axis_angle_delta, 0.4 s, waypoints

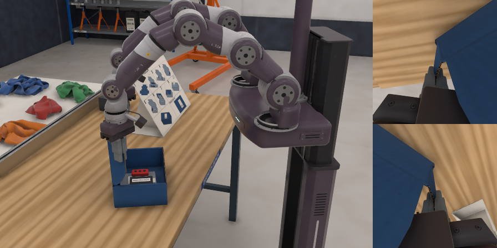R 535 -149 207, -1 0 -100, 70 -71 -1, 7. L 535 164 207, -1 0 -100, -70 -72 1, 7. Base. Camera 440 1312 821, -9 -91 -41, -100 10 -1

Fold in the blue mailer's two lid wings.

right position: -1.6 2.5 -0.1; rotation: -0.01 -0.02 -1.00 30.5; gripper: 0.6
left position: -1.5 -2.5 0.0; rotation: 0.01 -0.02 1.00 30.5; gripper: 0.5
base: 0.0 0.0 0.0
